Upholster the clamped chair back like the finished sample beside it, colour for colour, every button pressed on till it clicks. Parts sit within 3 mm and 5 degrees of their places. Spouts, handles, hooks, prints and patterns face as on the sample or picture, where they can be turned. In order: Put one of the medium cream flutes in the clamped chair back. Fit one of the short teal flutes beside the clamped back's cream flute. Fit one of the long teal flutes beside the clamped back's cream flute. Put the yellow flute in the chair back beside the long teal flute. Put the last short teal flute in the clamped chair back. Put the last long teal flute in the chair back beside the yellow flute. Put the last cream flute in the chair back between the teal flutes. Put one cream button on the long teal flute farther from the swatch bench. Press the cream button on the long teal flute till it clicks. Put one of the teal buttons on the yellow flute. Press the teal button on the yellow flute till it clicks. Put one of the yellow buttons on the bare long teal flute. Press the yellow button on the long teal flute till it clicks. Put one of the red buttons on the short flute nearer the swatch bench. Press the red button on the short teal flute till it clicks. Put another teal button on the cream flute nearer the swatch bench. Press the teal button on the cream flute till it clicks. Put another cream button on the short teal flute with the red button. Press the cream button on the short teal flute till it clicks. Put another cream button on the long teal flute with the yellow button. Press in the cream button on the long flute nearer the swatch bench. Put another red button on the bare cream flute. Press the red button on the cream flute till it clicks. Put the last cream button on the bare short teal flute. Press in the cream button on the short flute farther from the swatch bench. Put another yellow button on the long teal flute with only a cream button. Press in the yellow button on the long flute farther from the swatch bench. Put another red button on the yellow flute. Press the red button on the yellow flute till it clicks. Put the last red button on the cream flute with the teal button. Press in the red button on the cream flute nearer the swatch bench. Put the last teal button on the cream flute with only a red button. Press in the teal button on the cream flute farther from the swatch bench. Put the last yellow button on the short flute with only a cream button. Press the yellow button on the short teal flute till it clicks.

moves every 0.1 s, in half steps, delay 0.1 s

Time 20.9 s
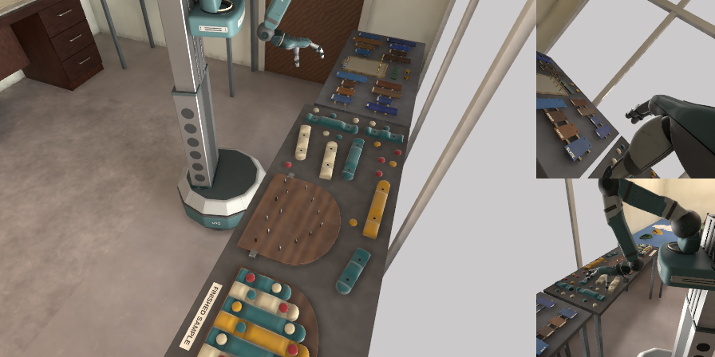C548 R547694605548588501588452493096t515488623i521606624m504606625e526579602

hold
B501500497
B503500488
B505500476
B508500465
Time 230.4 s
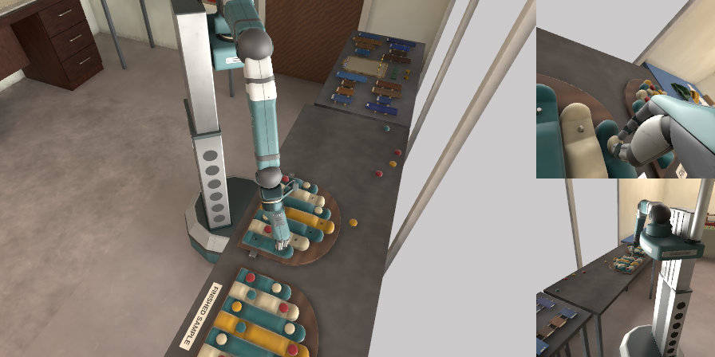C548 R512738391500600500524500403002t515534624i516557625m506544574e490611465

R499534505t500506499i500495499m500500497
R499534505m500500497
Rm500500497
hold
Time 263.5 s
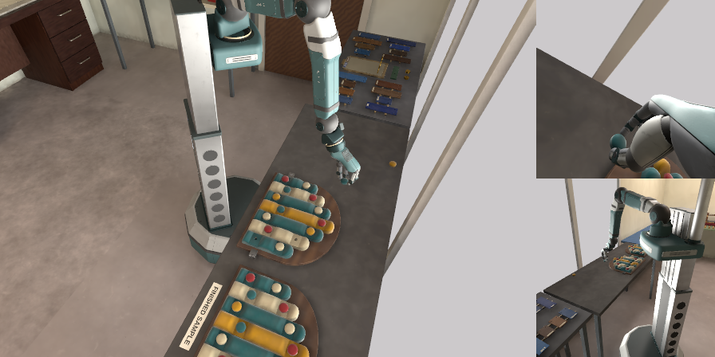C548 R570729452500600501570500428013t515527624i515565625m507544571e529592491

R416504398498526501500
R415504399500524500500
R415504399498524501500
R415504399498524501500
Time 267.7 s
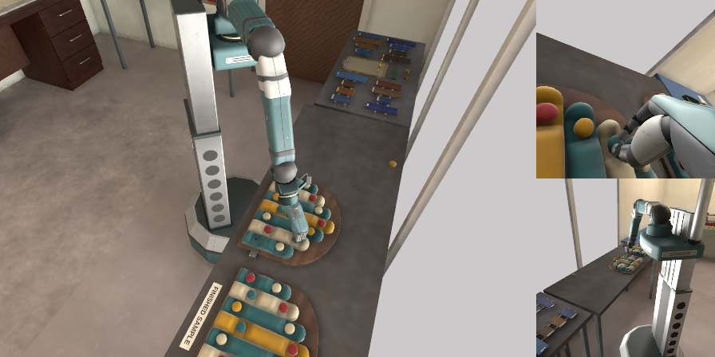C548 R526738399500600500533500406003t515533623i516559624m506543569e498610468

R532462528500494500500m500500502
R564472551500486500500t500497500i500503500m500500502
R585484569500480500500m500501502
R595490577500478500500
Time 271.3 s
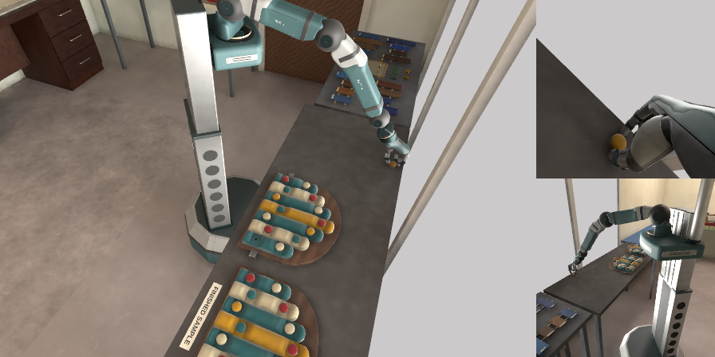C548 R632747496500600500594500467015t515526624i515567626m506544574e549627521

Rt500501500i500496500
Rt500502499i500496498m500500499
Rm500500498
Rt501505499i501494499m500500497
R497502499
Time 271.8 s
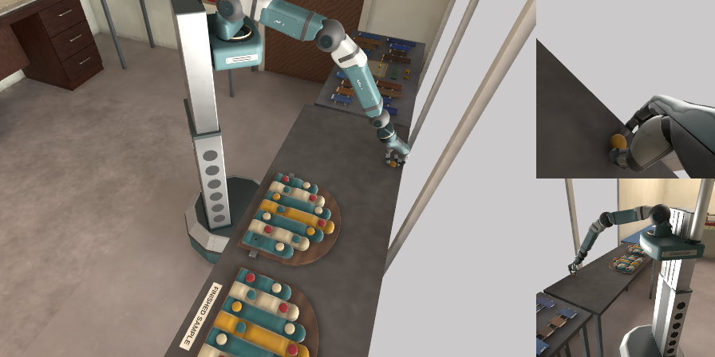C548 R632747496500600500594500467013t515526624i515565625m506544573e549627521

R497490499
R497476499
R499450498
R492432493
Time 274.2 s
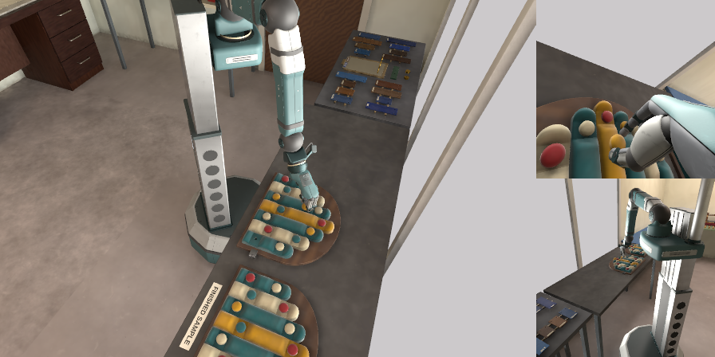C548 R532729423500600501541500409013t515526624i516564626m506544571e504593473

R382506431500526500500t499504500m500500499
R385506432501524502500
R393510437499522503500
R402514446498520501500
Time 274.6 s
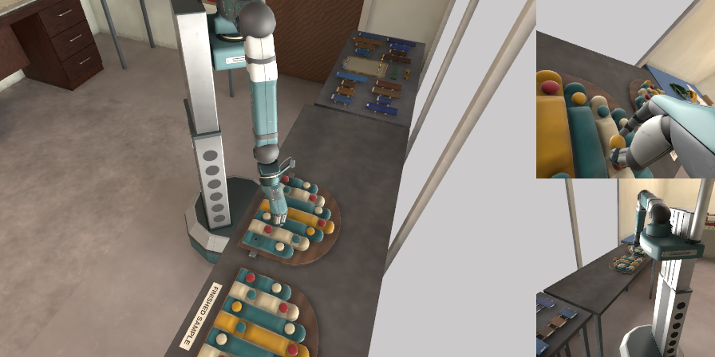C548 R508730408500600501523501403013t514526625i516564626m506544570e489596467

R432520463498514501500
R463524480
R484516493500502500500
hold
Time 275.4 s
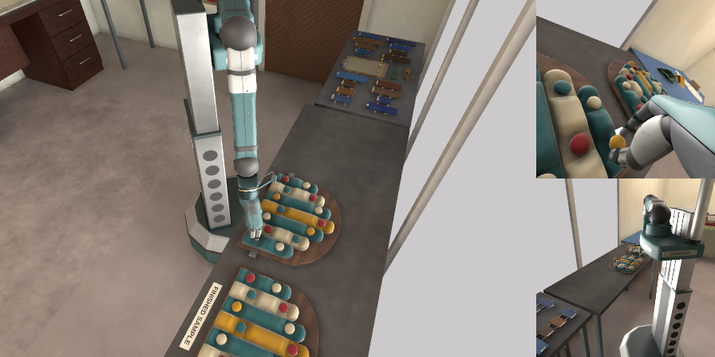C548 R492735399500600500512500401013t514526625i515564626m506544570e480603464

R500502500
R500506500
R502512499t501503499i500497499
R502516499t500501500i500499500
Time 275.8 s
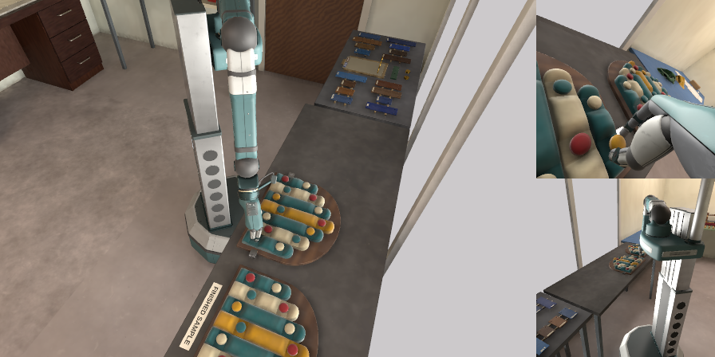C548 R492736399500600500512500401013t515526625i515564626m506544570e480603464

R502514499t500499500i500501500
R500508500t500497500i500503500
R500500500t500499500i500501500
R498492501t500498500i500502500
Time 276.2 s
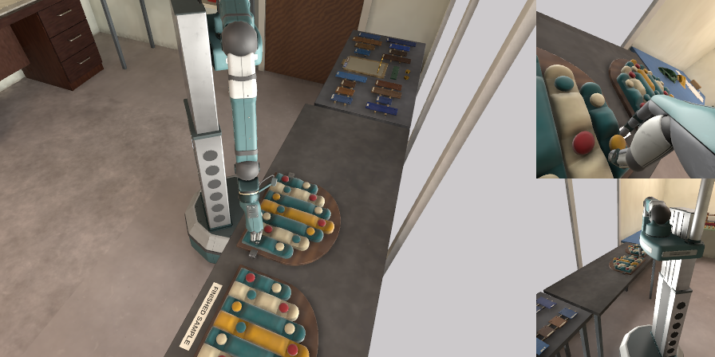C548 R493739399500600500513500401016t515524625i515566626m506544570e480606464

R499486503t501508499i501493499m500500504
R499488503
R501492502
Rt500504500
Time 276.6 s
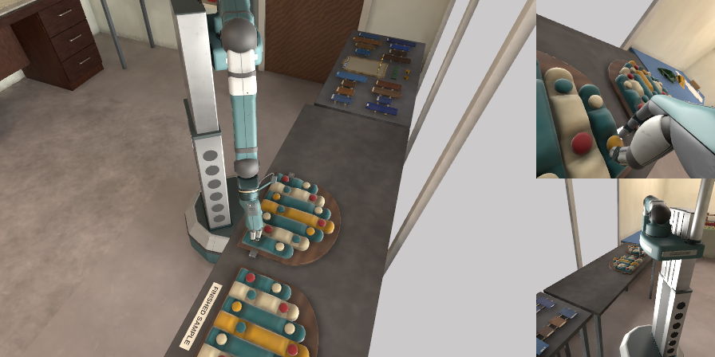C548 R492737399500600500513500401007t515530624i516560625m506543574e480604464

Rt500503500
Rt499501500i499501500
Rt500501500i500498500m500500499
R500502500i500501500m499500500
R500506500t500504499i500497499m500500499
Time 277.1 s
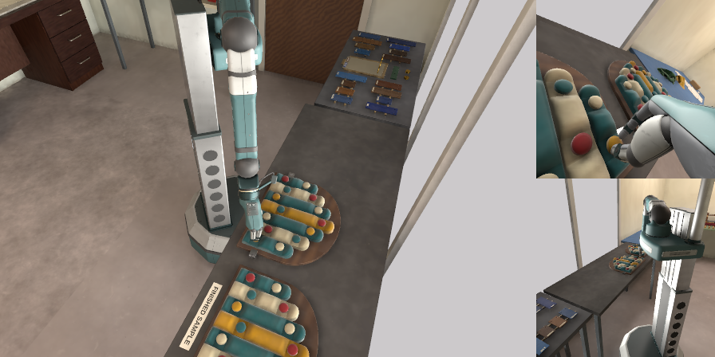C548 R492736399500600500513500401003t515533624i516559625m506544574e480604464

R500514500t499500500i500501500m500500501
R500524500t500503499i500497499m501500500
R498532501t501505499i501496499m500500498
R499532503m500500497
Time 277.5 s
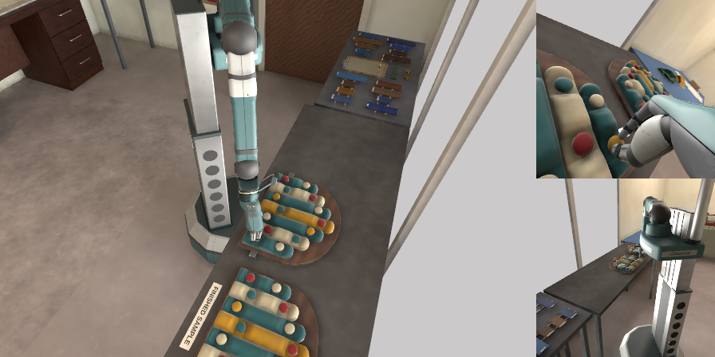C548 R493738399500600499513499401003t515533624i516558624m507544574e480606464

Rm500500497
Rt501508498i501494499m500500497
hold
R500528504t501509498i501493498m500500498
R499514505t500505499i500499499m500500499
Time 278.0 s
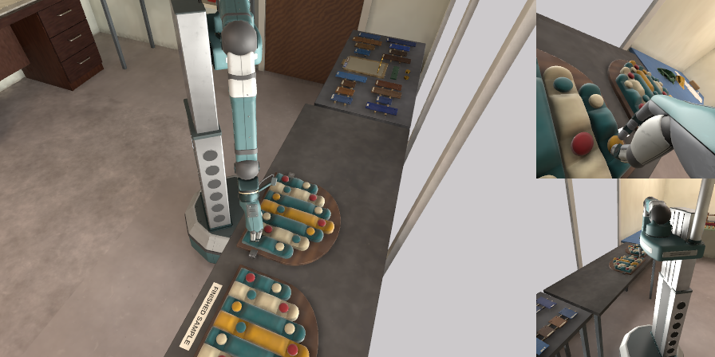C548 R492738399500600499512499401003t515533624i516557625m506544570e480606464

R499496505t500499500i499504500m500500502
R499480503t500482501i499519501m500499504
R499460503t500467500i499534500
R498434508t500461499i499540499m500500502
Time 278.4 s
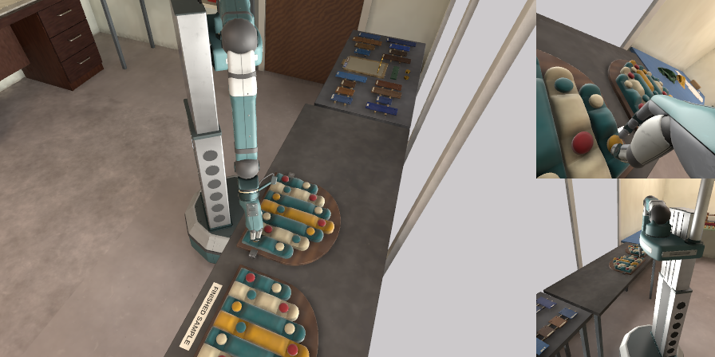C548 R492736399500600500513500401009t515530624i516563625m507544571e480604464

R497414518t500470498i500530497m500500502
R493412548t500483498i501515498
R489418578m500500501
R487426590
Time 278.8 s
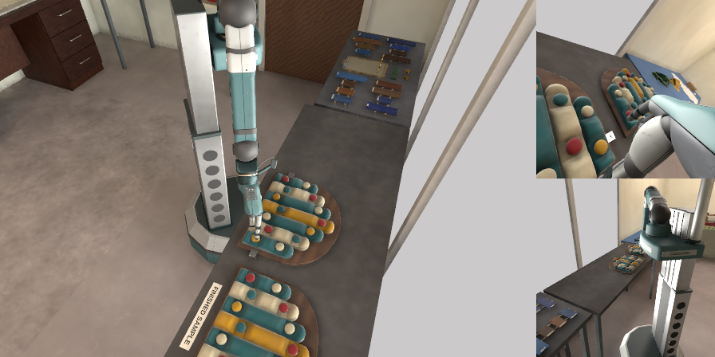C548 R491720405500600500512500401069t515490623i515605624m506543574e480587468

R486438584
R490458563
R495474540
R498488520
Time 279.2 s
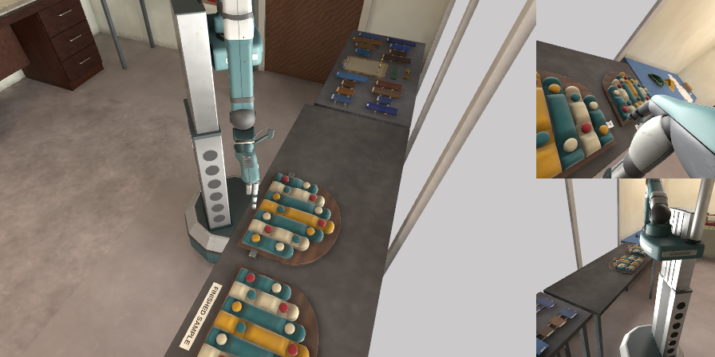C548 R489706422500600499512499401071t515488623i516606624m506543574e478570476

hold
hold
hold
hold
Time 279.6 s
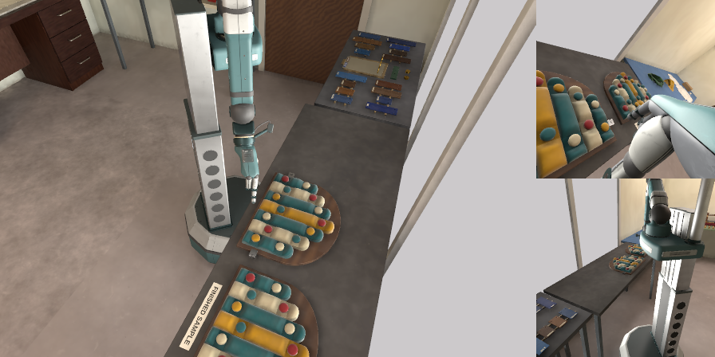C548 R489705424500600500512500401071t515488623i516606624m506543574e478568477

hold
hold
hold
hold
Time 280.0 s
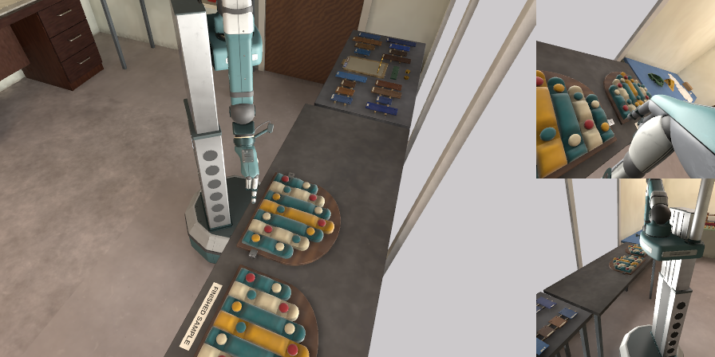C548 R489705424500600500512500401071t515488623i516606624m506543574e478568477

hold
hold
hold
hold
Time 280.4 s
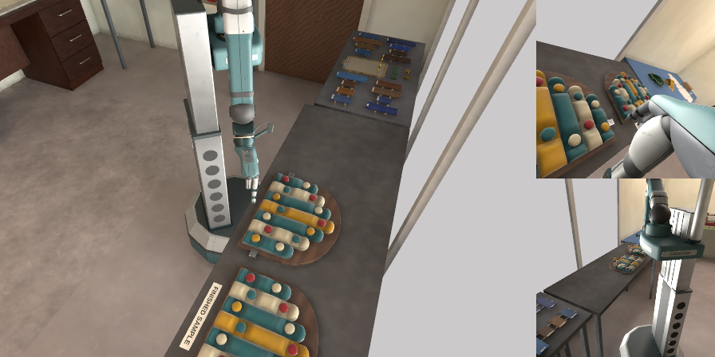C548 R489705424500600500512500401071t515488623i516606624m506543574e478568477

done
